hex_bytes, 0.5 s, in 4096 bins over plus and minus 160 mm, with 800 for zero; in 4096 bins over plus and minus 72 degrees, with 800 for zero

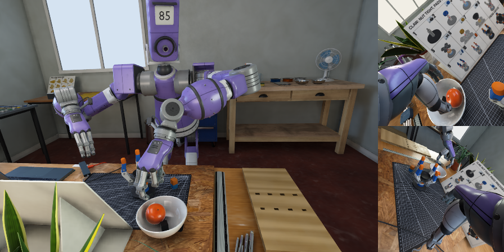R -408 309 711, -1 100 0, 63 1 -77, 96, tips 15 -12 123, 21 106 124, 4 106 125, -13 107 122. L -119 342 491, 0 100 0, 45 0 89, 64, tips 15 -7 124, 24 -86 125, 7 -86 126, -10 -40 66. Base. Camera 479, -1 32 95, 100 4 0

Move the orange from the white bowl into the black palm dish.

8008008008008008000008008008008008008008008008008008008007537879347F58047E7565800800800800800800800800800800800800800800800
